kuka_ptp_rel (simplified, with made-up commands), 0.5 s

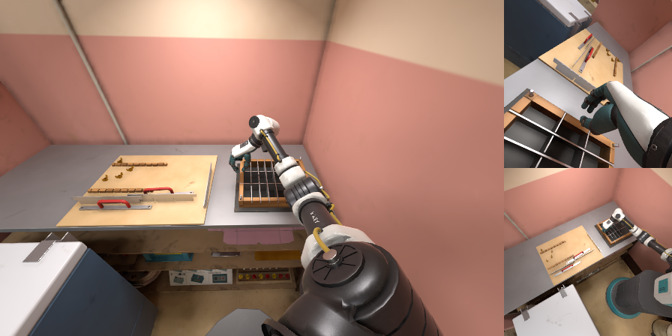R joints 41 45 69 71 -93 -56, 527 -475 117, 3 4 -100, 67 74 5, 13, tips 15 33 124, 23 61 125, 6 60 125, -10 40 66, -21 39 60. Torso joints 358. Base. Head -45 38. Camera 67 -68 630, 53 -56 -64, -71 -70 2

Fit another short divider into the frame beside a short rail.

PTP_REL {A1 10.74, A2 -16.21, A3 -8.00, A4 -18.32, A5 -0.65, A6 0.68}
GRIP(12.6)
